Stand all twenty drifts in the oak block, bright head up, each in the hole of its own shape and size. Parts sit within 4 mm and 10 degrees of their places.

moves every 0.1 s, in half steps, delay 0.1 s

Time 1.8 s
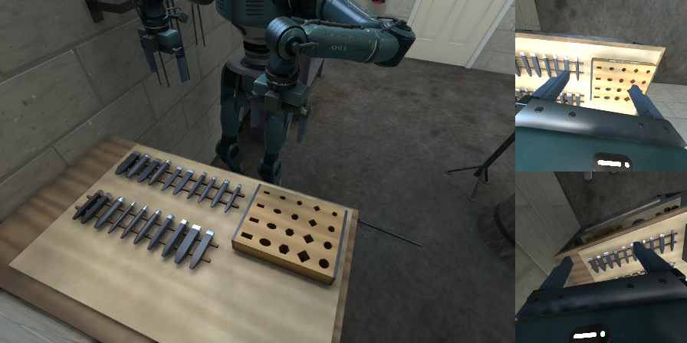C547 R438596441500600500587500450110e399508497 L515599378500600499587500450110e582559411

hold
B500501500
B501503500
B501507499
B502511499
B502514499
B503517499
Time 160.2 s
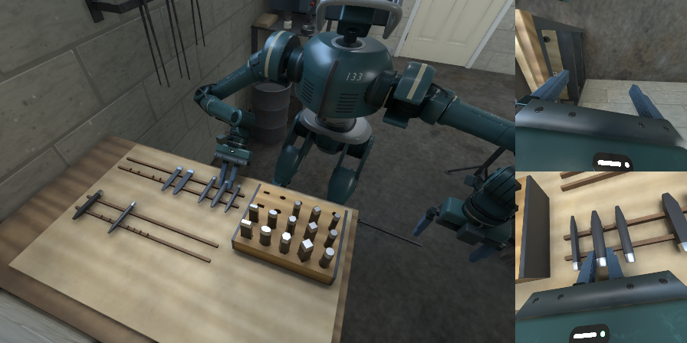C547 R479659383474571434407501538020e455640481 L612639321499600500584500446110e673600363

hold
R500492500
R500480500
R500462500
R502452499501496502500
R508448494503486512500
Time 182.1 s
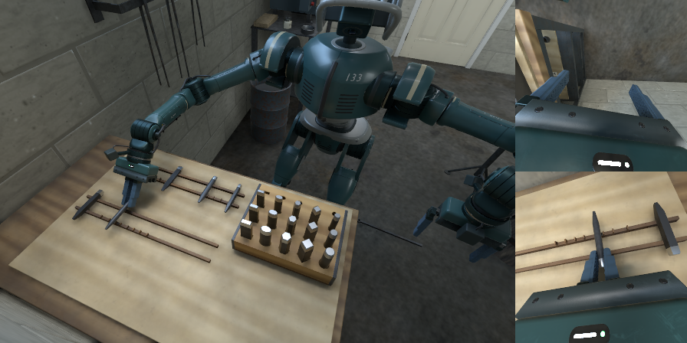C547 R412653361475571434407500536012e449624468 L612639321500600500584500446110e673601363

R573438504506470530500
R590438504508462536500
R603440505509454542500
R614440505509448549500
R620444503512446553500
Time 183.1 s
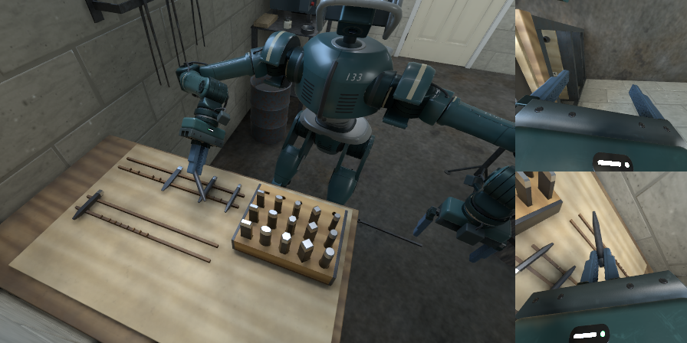C547 R467621364479562424447428456012e445611468 L612639321500600500584500446110e673600363

R636466494515434565500
R637472492515434565500
R639480488514434563500
R638488486514434563500
R636496480514434563500
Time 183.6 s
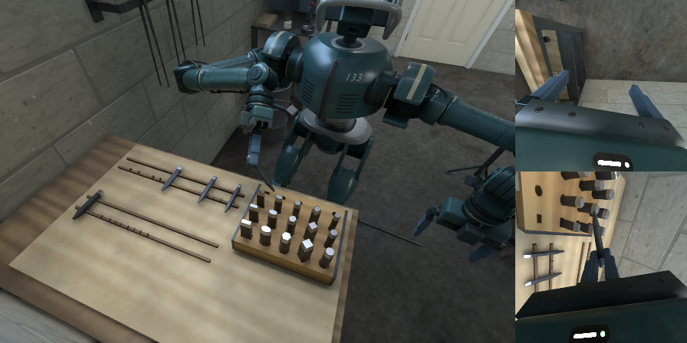C547 R505613362489562423530428438012e451600446 L612639321500600499584500446110e673600363

R633506475513436561500
R625516471512440557500
R618522468510444554500
R606526467508450548500
R590528468509456542500
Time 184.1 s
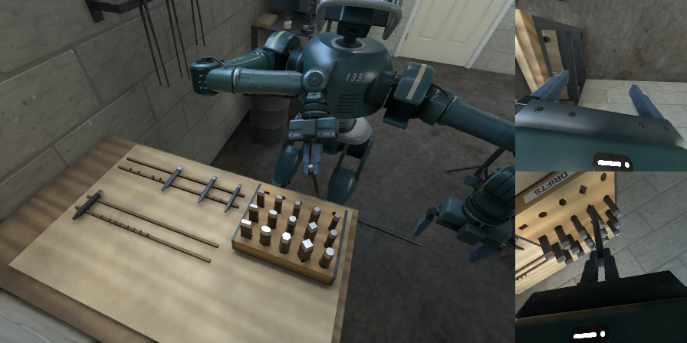C547 R540615355497568426590470469012e471586421 L612639321500600499584500446110e673600363

R573528472506464534500
R554528480505472525500
R529526490503484515500
R508522497
R500512500
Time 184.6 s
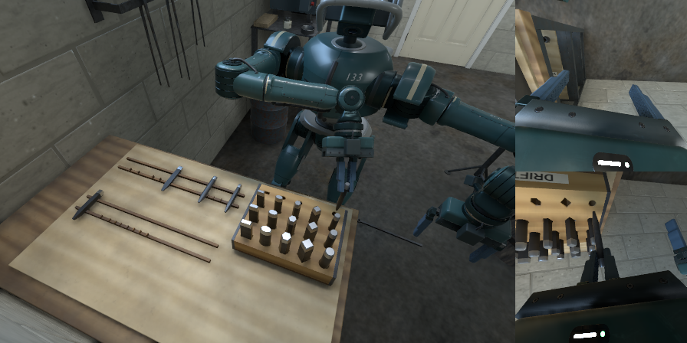C547 R558623349498571430600500497012e487583411 L612639321500600500584500446110e673600363

hold
hold
R500500500
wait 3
R498508501
R498516501
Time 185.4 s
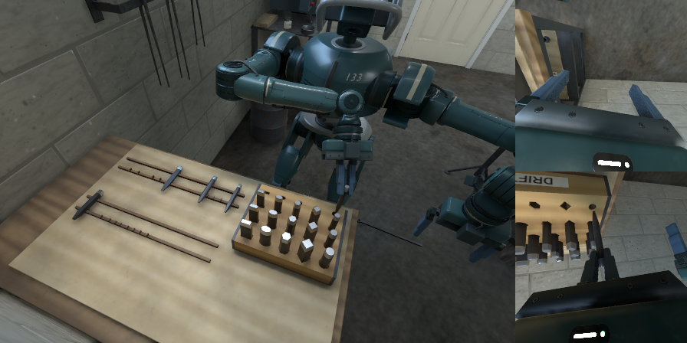C547 R558625349498571430600500497012e487584411 L612639321499600500584500446110e673600363

R498526501
R500532500
R500534500
R500536500
R500532500
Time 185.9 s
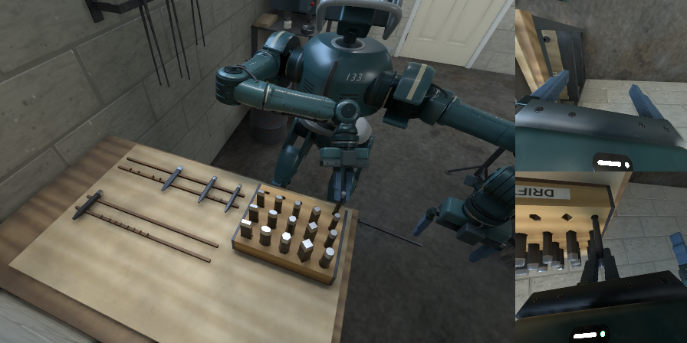C547 R558632349498571430600500497012e487587410 L612639321499600500584500446110e673600363

R500526500
R500518500
R500512500
hold
hold
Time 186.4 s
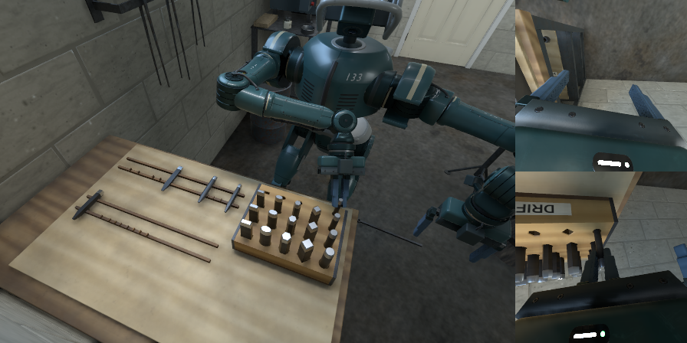C547 R558639349498571430600500497012e487591410 L612639321499600500584500446110e673600363

R499502498500500500511
hold
hold
hold
R500496500
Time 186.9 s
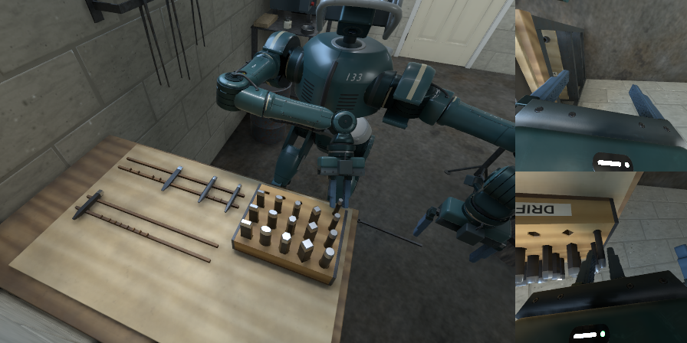C547 R558639349498571430600500497023e487591410 L612639321499600500584500446110e673600363

R500488500
R500476500
R501460502
R494448502501502497500
R472450505499510491500
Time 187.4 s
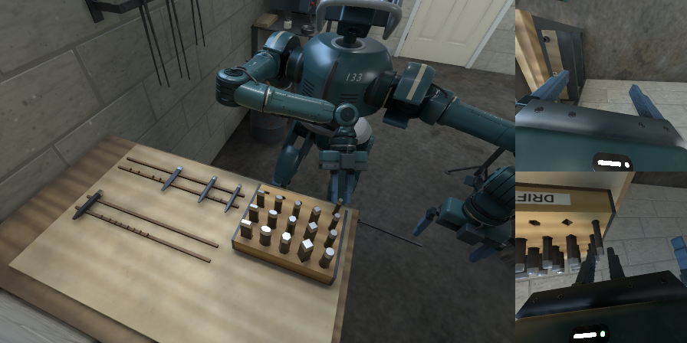C547 R558632349498571430600499497023e487588410 L612639321499600500584500446110e673600363

R444460509498518482500
R416470511494528473500
R394478514492536464500
R379486517491540458500
R371492520491546455500
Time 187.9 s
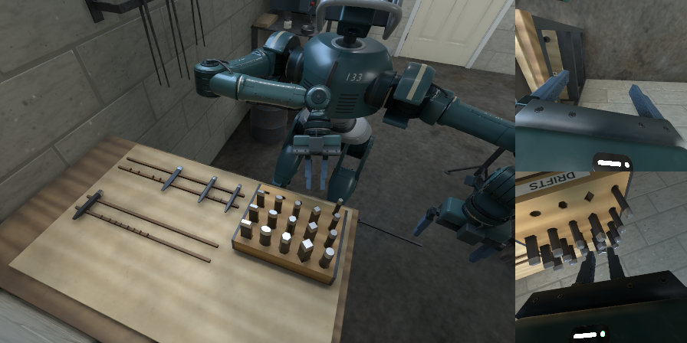C547 R537623352498568427593475474023e472588421 L612639321499600500584500446110e673600363

R364498520491550451500
R364502520488554447500
R364506520487556446500
R361510520488558443500
R363512518488558443500
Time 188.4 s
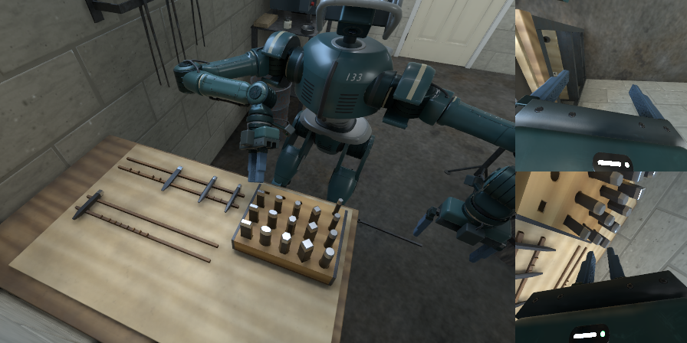C547 R500623357492563423548434442023e450600448 L612639321499600500584500446110e673600363

R359514521488562440500
R362516521488560440500
R362520521487562441500
R364522520487562441500
R364522520487560441500
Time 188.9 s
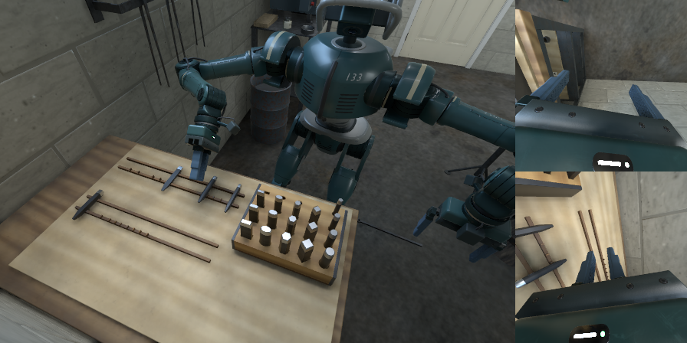C547 R461628363482562423469422445023e445609472 L612639321499600500584500446110e673600363

R362522521487560441500
R365524522488558443500
R365526522489558445500
R368528522488554447500e500502500
R369528521489550452500e499500488
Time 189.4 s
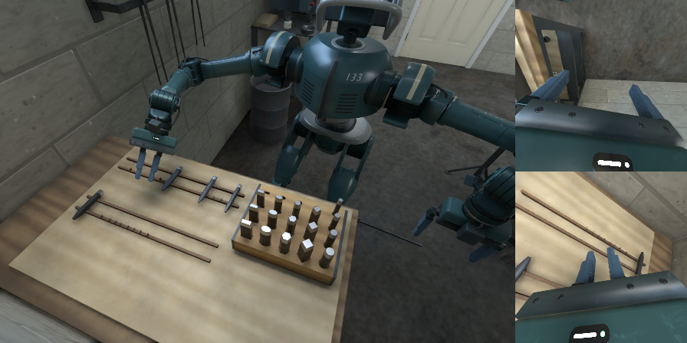C547 R424635368476565428412454488023e445613481 L612639321499600500584500446110e673600363

R371528520490548453500
R378530520491544458500
R393530517492538464500
R410528513494532470500
R434528509495522479500
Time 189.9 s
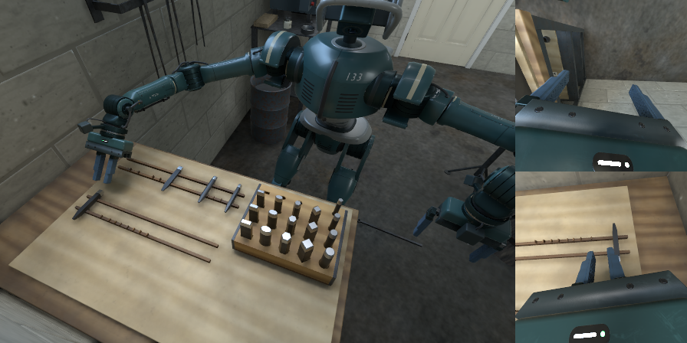C547 R391643374475570433405493529023e445614474 L612639321499600499584500446110e673600363

R463526503498512489500
R488520501
R500512500
R502504499
hold
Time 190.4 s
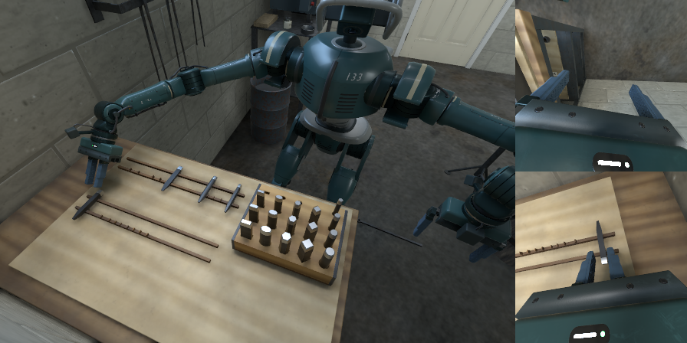C547 R384648375475571434407501537023e446615468 L612639321500600500584500446110e673600363

hold
hold
R498510494
R497520488
R497530488500502500500
R497534495
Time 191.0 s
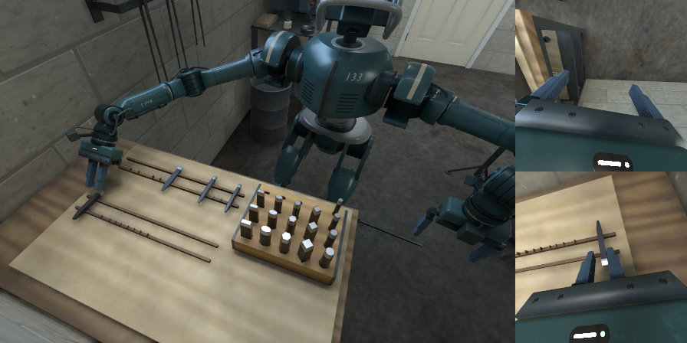C547 R383650373475571434407501537023e447616466 L612639321499600500584500446110e673600363

R499536498
R498532501
R500522500
R500514500
hold
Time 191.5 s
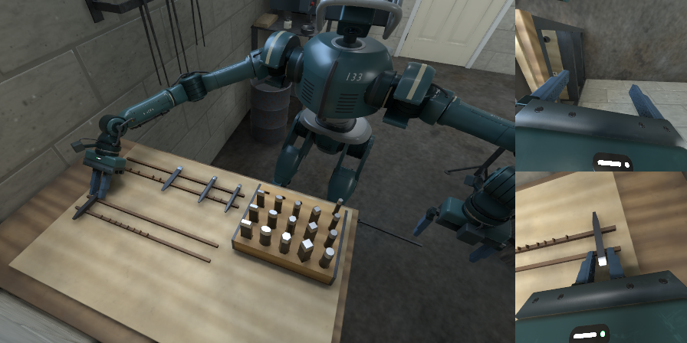C547 R383659372474571434407501538023e448619464 L612639321499600500584500446110e673600363

hold
hold
hold
R500500500500500500477
hold
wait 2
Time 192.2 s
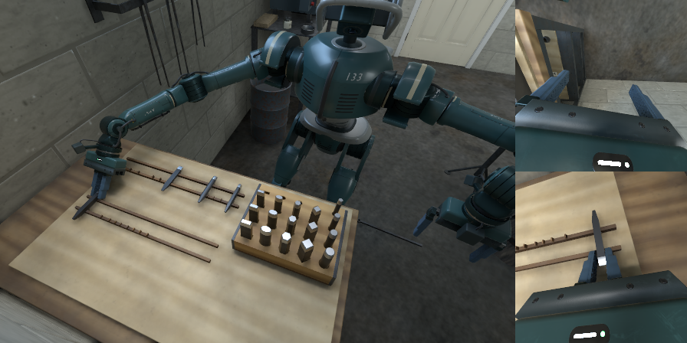C547 R383659372474571434407501538013e448619464 L612639321499600500584500446110e673600363

hold
hold
hold
hold
hold
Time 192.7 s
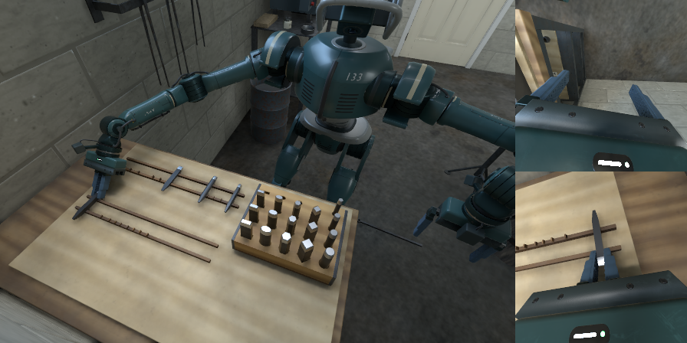C547 R383659372474571434407501538012e448619464 L612639321499600500584500446110e673600363

hold
R500492500
R500480500
R500462500
R504452499499498503500
R523444499500490510500
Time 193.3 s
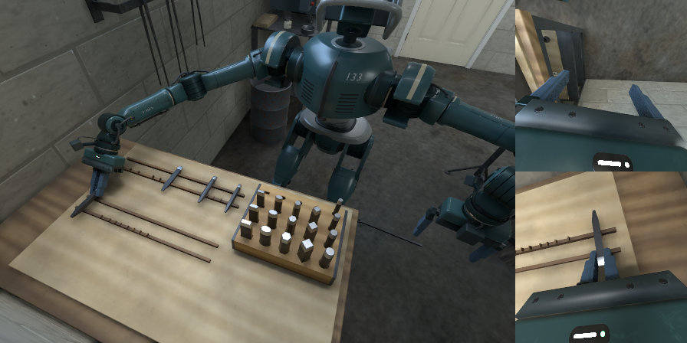C547 R383655372474571435407501538012e447617465 L612639321500600500584500446110e673600363

R547442497499480520500
R573444497499472530500
R593444495499464537500
R606444493500458543500
R615444492500452550500
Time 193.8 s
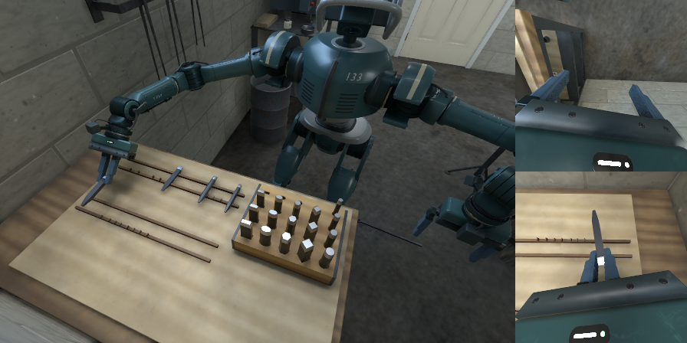C547 R398640372473565429404480518012e445614478 L612639321500600500584500446110e673600363

R624446491498448554500
R631448490499444559500
R637452492500442560500
R636454490501440562500
R637458489499438566500
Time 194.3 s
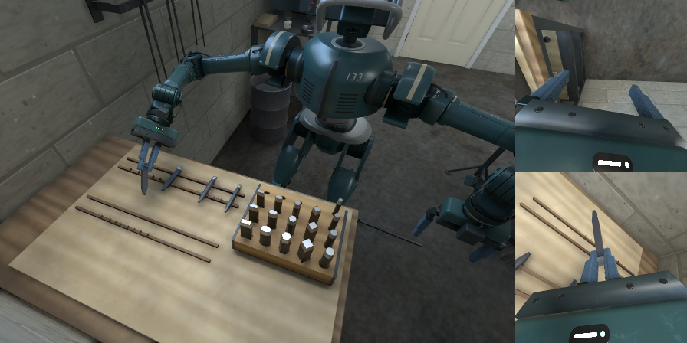C547 R432626370480552417429434476012e446611490 L612639321500600500584500446110e673600363

R637462489499438566500
R642464488500436568500e494486477
R644468487500434568500
R641476487500434568500
R640482485500436568500
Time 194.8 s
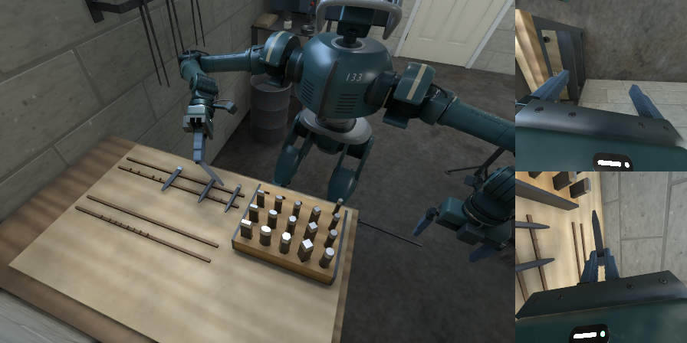C547 R471616367503545411505411455012e445608485 L612639321500600500584500446110e673600363

R640488482498436569500
R642494481497436567500e509476400
R640502478499438566500e517466389
R633508475501440565500e528458382
R622514473500444560500
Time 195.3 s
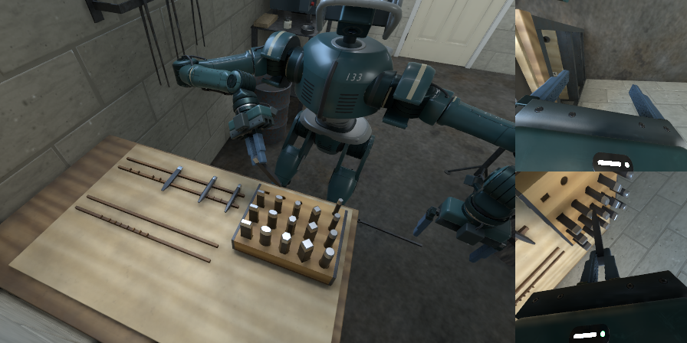C547 R510613363524553419578440483012e446603460 L612638321500600499584500446110e673600363

R615518473499446556500
R603520474499450552500
R588522476500458546500
R571524480499466537500
R553524486499474527500
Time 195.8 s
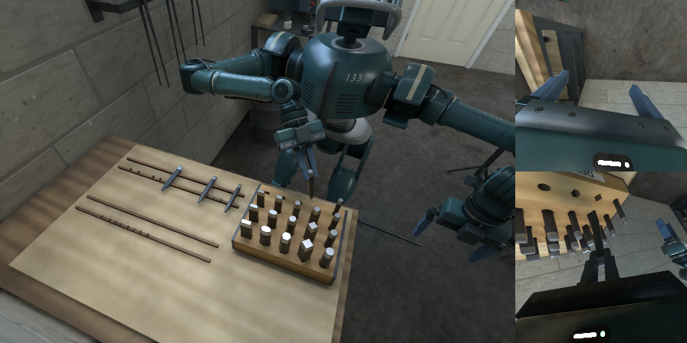C547 R540619356528568432595487527012e460592432 L612639321500600499584500446110e673601363

R528524491500484514500
R508520497
R500512500500500500500
hold
hold
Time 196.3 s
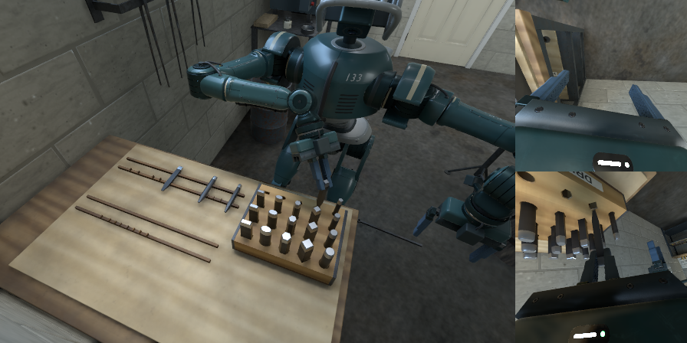C547 R547624354528571436592499539012e466592426 L612639321500600500584500446110e673601363

hold
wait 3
R499508503
R501516504498500501500
R499524503
R498530501
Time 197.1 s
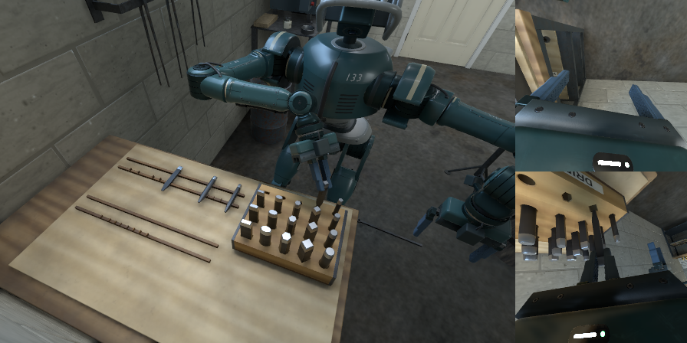C547 R547626354528571435592500539012e465592426 L612639321500600500584500446110e673601363

R498534501
R500536500
R500532500
R501526502
R500516500
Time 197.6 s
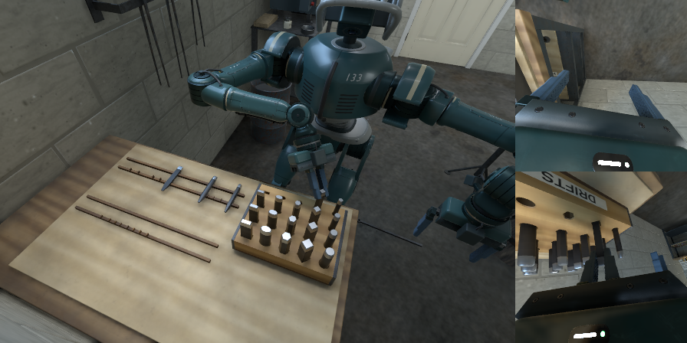C547 R547635354527571435592500539012e465598426 L612639321499600500584500446110e673601363

R500510500
R500506500
hold
hold
R500500500500500500513
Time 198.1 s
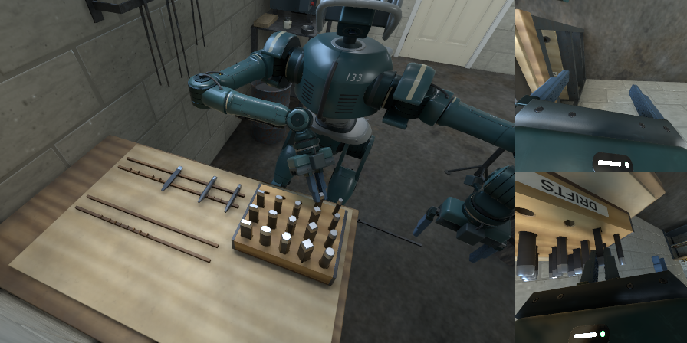C547 R547638354527571435592500539012e465599426 L612639321499600500584500446110e673601363

hold
hold
hold
R500494500
R500482500
